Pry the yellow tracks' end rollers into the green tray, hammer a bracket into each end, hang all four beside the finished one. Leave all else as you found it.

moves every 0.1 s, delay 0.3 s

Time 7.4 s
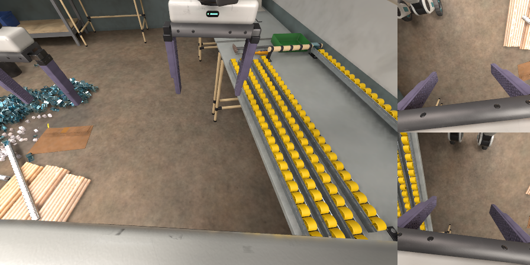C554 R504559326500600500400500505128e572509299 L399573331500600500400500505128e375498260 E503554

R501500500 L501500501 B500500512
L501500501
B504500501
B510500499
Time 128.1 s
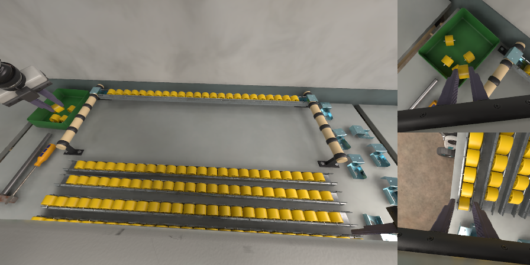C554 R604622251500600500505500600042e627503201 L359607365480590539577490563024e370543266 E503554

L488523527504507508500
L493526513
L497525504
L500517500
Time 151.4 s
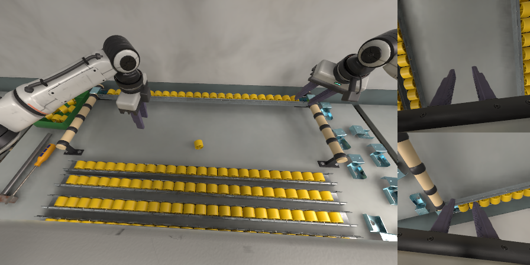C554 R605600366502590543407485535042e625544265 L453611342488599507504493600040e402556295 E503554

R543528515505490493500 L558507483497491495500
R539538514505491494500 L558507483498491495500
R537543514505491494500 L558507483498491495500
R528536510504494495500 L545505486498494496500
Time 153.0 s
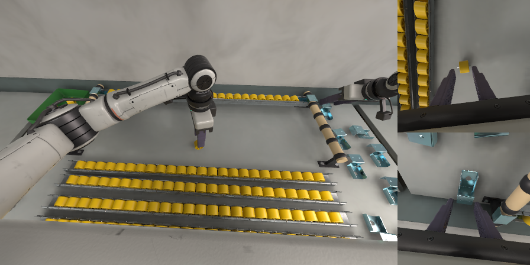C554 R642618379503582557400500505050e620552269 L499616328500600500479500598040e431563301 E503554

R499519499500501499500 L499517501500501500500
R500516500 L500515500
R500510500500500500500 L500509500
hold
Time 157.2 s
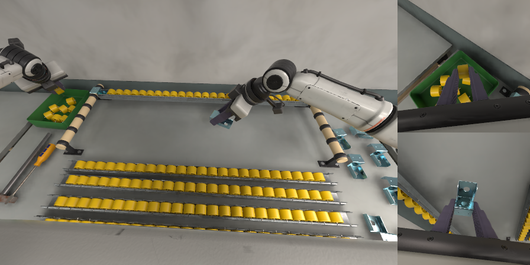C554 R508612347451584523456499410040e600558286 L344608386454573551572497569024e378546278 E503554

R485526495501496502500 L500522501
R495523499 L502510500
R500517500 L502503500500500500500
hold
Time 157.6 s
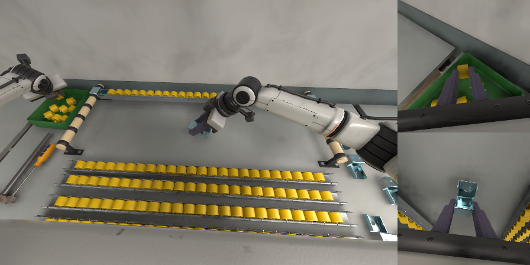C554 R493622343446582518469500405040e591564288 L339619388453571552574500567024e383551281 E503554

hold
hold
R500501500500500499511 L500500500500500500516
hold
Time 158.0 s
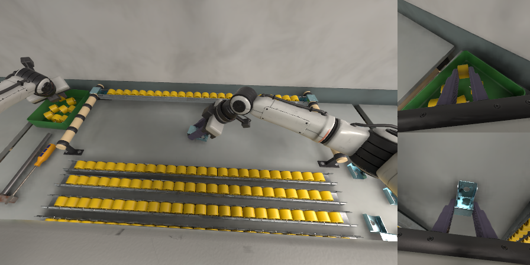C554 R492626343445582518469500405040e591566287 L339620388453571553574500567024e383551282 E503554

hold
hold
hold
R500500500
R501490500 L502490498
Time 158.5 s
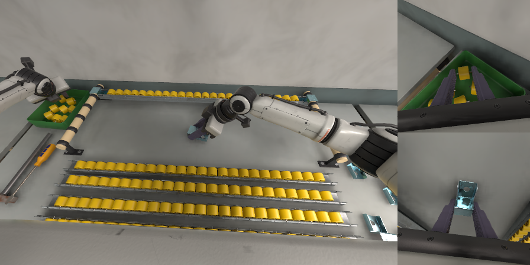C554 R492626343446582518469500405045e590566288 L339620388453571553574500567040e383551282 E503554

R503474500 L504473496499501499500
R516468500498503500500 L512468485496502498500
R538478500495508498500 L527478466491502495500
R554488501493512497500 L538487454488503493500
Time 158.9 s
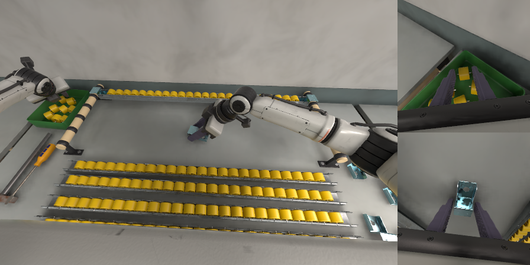C554 R493623343446582518469501405051e591564288 L340617388453571552574500567040e381549279 E503554

R559491501492513496500e532484484 L541490450487504492500e479482472
R559491501492513496500e531483483 L541491449487504492500
R559492500493512496500e528485482 L541492449487504492500
R559492500494513496500e527486480 L542492449486504491500
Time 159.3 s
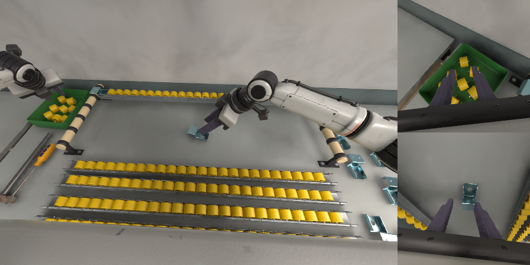C554 R510615343451585519456495410051e604558283 L352607373461580545577503564040e371541267 E503554

R559491501494513496500 L542491449486504491500
R560492501494513496500 L542492449487505491500
R560492501494513497500 L542494448487505490500
R559491500494514497500 L542494448487505490500
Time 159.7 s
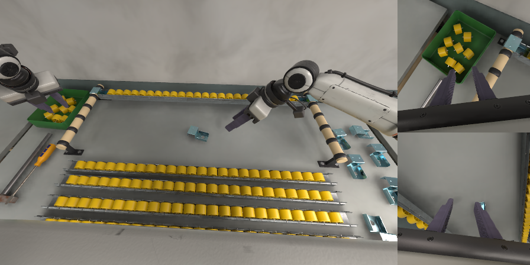C554 R536611343460589519439489421051e616551275 L370603351473591531581505558040e366537258 E503554

R559491501495514496500 L542494449487505490500
R559491501495514495500 L542495449487505490500
R559491500495514496500 L543494448487504490500
R559492500496514496500e510488486 L533495459490503492500
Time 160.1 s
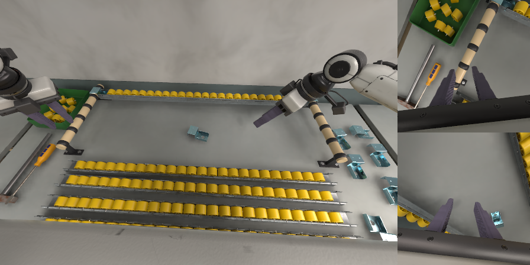C554 R562607344468593519424486436051e623547266 L388600329487598516586503551040e363534250 E503554

R560493501497514496500e509488487 L516498480
R560494501497514496500 L505500495498501498500
R559497500496514496500 L501501500
R560499500497515496500
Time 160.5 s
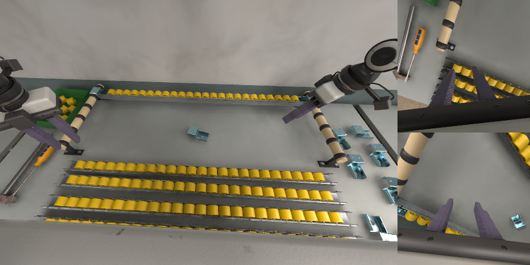C554 R588603344477595519412487455051e628542260 L402597311499600502589500546040e362533246 E503554

R560501501498515496500
R560504501498514495500
R559507500498514495500
R557512500499514496500
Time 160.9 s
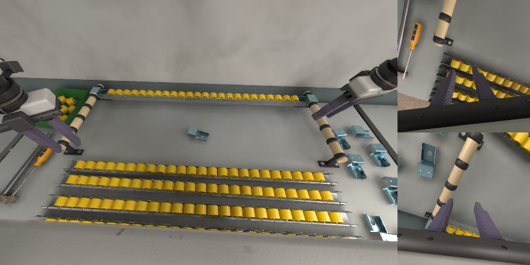C554 R614602344486597518403490476051e629540257 L403597310500600501589500545040e363533246 E503554

R555519501499514496500e496500507
R552527501499513496500
R550531501500512496500
R538526500500509496500
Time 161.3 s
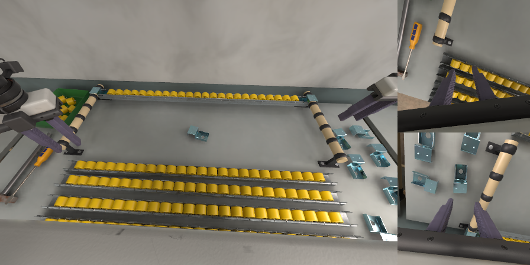C554 R639606344495598517400495497051e628541259 L403597310500600501589500545040e363533247 E503554

R519513501
hold
hold
R500500500
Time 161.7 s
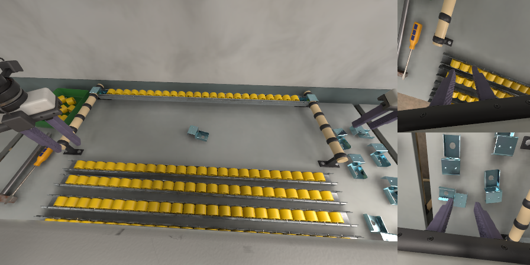C554 R658617344502599516401499512051e624543265 L403597310500600501589500545040e362533246 E503554

R500504500
R500511500
R499516500501500500500
R499516500
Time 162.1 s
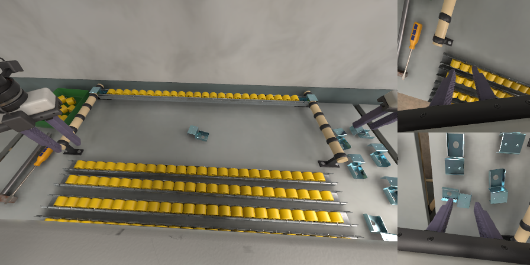C554 R658617344502599517401500512051e625543265 L403597310500600501589500545040e363533247 E503554

R500511500
hold
hold
hold
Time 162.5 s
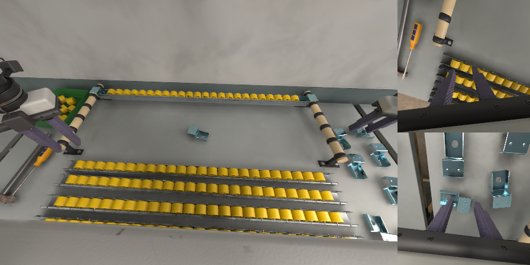C554 R658623344502598517401500512051e624546265 L403597310500600501589500545040e362533247 E503554

hold
R500500500500500500460
R500500500500500500460
R500500500500500500460
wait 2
R500500500500500500466
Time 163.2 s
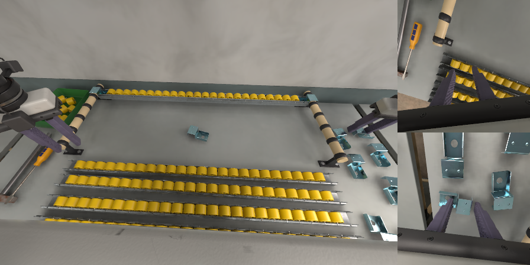C554 R658624344502598518401500512051e624546265 L403597310500600501589500545040e363533247 E503554

hold
hold
R499492500
R498478500
R489467498500499500500
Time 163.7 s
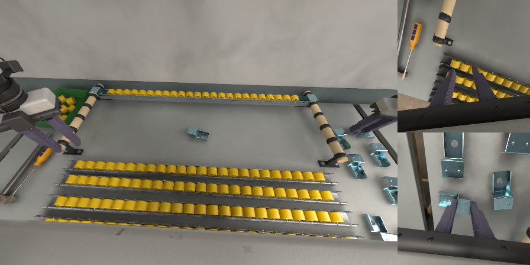C554 R658624344502598518401500512033e624546265 L403597310500600501589500545040e363533247 E503554

R471462495500496500500
R457463493500493500500
R451466492499492500500
R447475491499492501500e506491488
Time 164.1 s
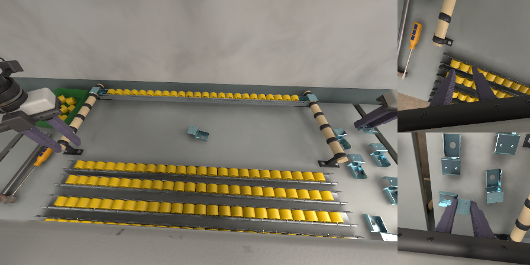C554 R652611343503598518400501510033e628542259 L403597310500600501589500545040e362533247 E503554

R443485491499491501500e504493492
R440494490499490501500e502497496
R439498490499490501500
R438500490499490501500
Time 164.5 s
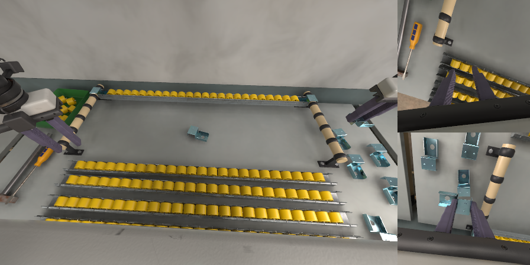C554 R629601340501598518400501498033e631539253 L403598310500600501589500545040e363533247 E503554

R437502490499490501500
R437503490499490501500
R438506490499490501500e493503516
R439508490499490501500
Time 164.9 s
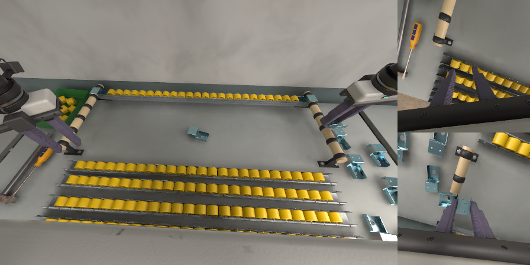C554 R603601335498599517401501483033e631539254 L403598310500600501589500545040e363533247 E503554

R439508491500491501500
R439509490500491500500
R440509490500490500500
R440509491500490501500
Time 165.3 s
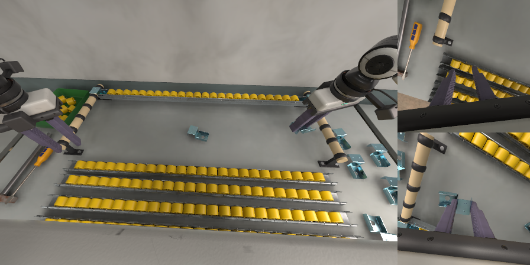C554 R576603331496599516405501469033e627542262 L403597310500600501589500545040e363533247 E503554

R439509490500490501500e475508530
R439509490500490501500
R439508491500491501500
R440508490500491501500
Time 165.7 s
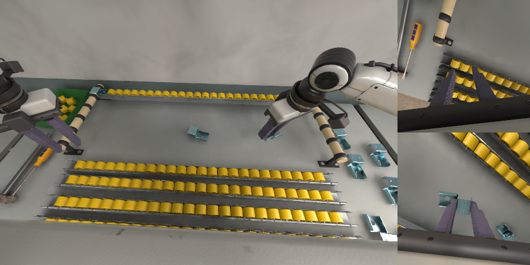C554 R550608326493599515411501455033e617546275 L403597310500600501589500545040e362533247 E503554

R440508490501490500500
R440509490501490501500
R439509490500491501500
R449512492501492501500e460507516
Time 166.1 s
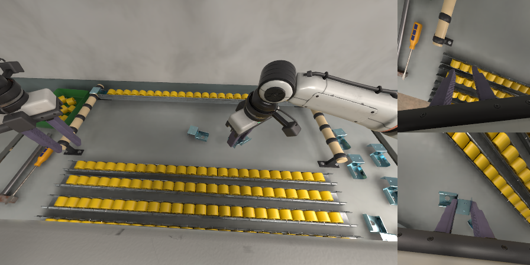C554 R523611322491599514418501443033e600551288 L403598310500600501589500545040e363533247 E503554

R467520495501495501500e474508508
R485524498501497501500
R495523499
R500516500500500500500
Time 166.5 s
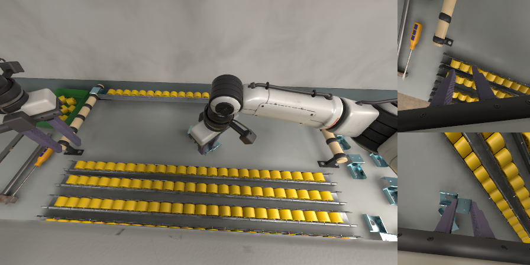C554 R502617319489598514425501434033e584555295 L403598310500600501589500545040e363533247 E503554

R501507500
hold
hold
hold
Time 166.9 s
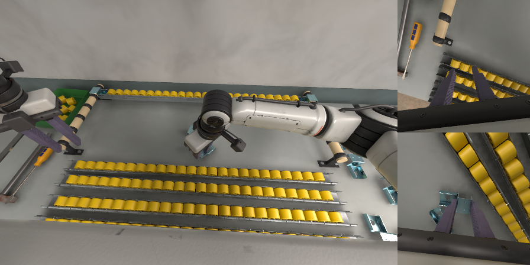C554 R501623319489598514426501433033e582558295 L403597310500600501589500545040e363533247 E503554

R500500501500500500500
hold
hold
hold
R501500500500500500512
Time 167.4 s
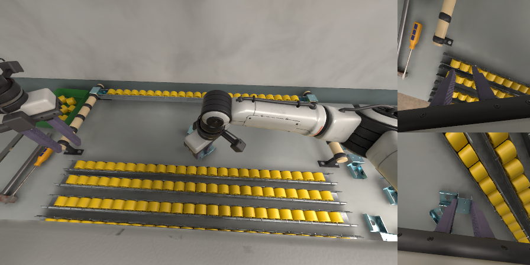C554 R500623319489598514426501433033e582558295 L403597310500600501589500545040e363533246 E503554

hold
hold
hold
hold
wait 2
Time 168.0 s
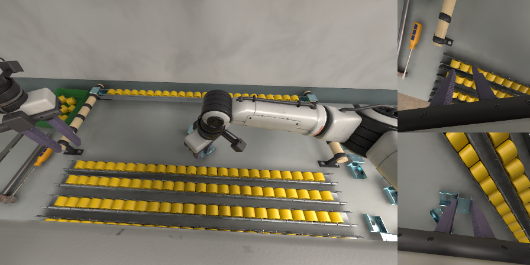C554 R501623319489598514426501433045e582558295 L403597310500600501589500545040e363533247 E503554

R500489500
R501475502500501500500
R517473503499503500500
R539483501498505499500
R554490501498507499500
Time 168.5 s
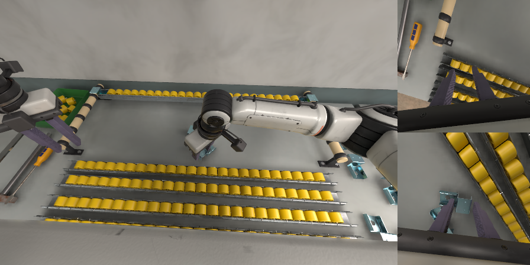C554 R501619319488598514426501433045e582555295 L403597310500600501589500545040e363533247 E503554

R558492501498508500500
R559493501497508500500e547489473
R559493501497507499500
R558492501498507499500
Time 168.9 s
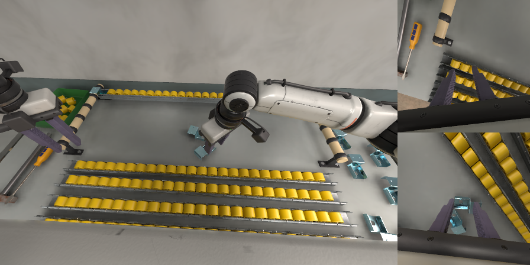C554 R518612320490599513420500440045e599552288 L403597310500600501589500545040e362533247 E503554

R558492500498508499500
R559493501498508499500
R559493501497508499500
R559493501497508499500
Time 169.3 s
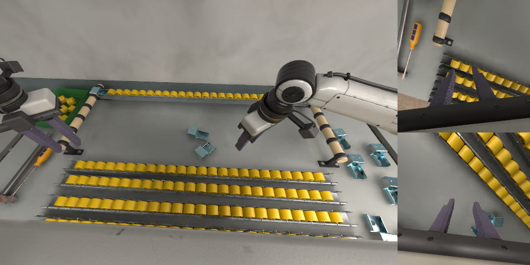C554 R544609320492599511414498449045e617547275 L403597310500600501589500545040e363533246 E503554

R558493501498508499500
R558494501498508499500
R559496501498508499500e514488472
R559499501498508499500e511489475
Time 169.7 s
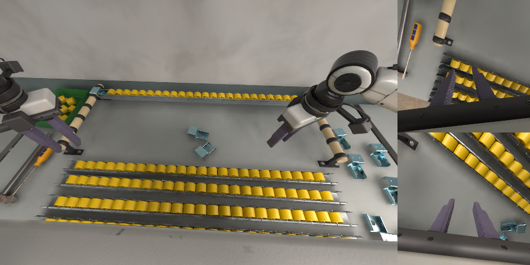C554 R569606320493599508408497460045e628543260 L403597310500600501589500545040e363533246 E503554

R559500501498508499500e508492479
R559501501498507498500
R559502501498507498500
R559502501499508499500
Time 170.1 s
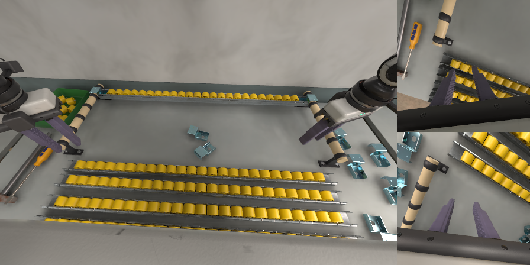C554 R595604321495600506404497471045e633538249 L403597310500600501589500545040e363533247 E503554

R560501501499508499500
R559502501498508498500
R558504501498508498500
R556511501499508498500
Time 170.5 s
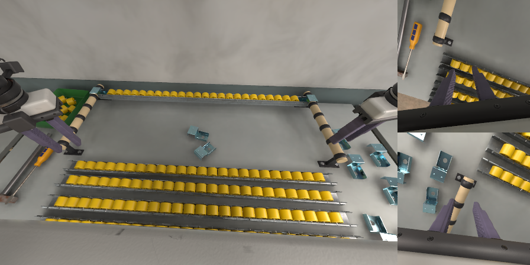C554 R621605321496600504402497482045e634537244 L403598310500600501589500545040e363533247 E503554

R554518501499507498500
R552525502499507498500
R550529502499507498500e491508524
R535522501
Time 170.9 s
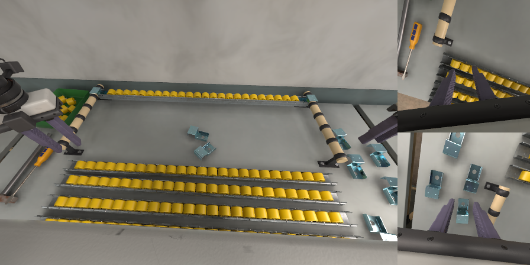C554 R646608321498600502400498494045e633539247 L403598310500600501589500545040e363533247 E503554

R515509501500502498500
hold
hold
hold
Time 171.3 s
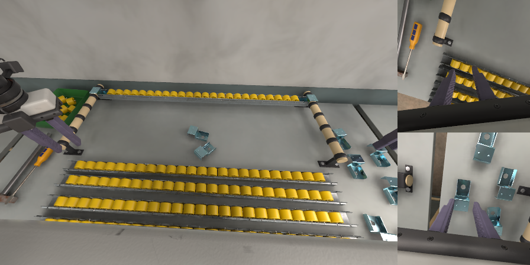C554 R663618321499600500400499502045e630542255 L403597310500600501589500545040e362533246 E503554

hold
R500500500500500499505
hold
hold
